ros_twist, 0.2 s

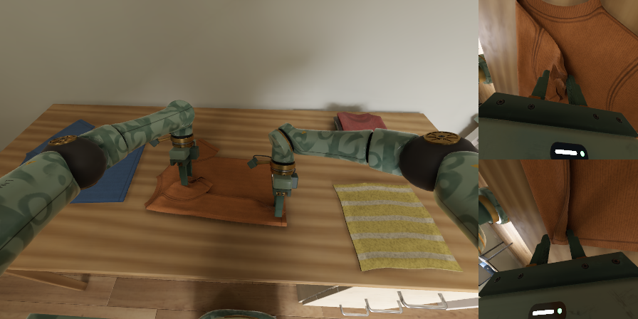R 418 -96 831, -50 0 -87, 86 -7 -50, 34. L 512 200 830, -42 -1 -91, 91 -6 -41, 34. Base. Head 3 50. Camera 139 4 1383, 64 3 -77, 5 -100 0

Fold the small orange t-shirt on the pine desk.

right_twist: {linear: {x: -0.001, y: 0.000, z: 0.011}, angular: {x: 0.01, y: -0.11, z: 0.00}}
right_gripper: {position: 0.034}
left_twist: {linear: {x: -0.008, y: 0.000, z: 0.012}, angular: {x: 0.00, y: -0.09, z: 0.00}}
left_gripper: {position: 0.034}
cmd_vel: {linear: {x: 0.000, y: 0.000}, angular: {z: 0.00}}
head: {pan: 0.00, tilt: 0.00}
